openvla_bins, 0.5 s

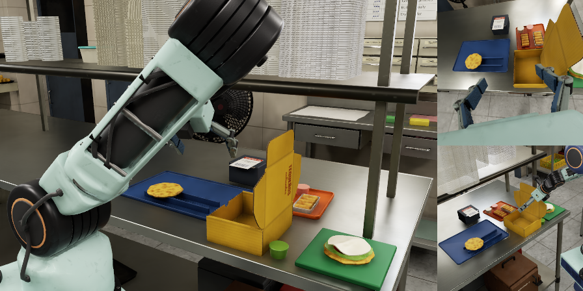R -29 12 983, 24 53 81, 95 5 -31, 122. Base. Camera 532, -1 -96 -27

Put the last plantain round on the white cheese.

91 156 211 127 111 120 235 128 128 128
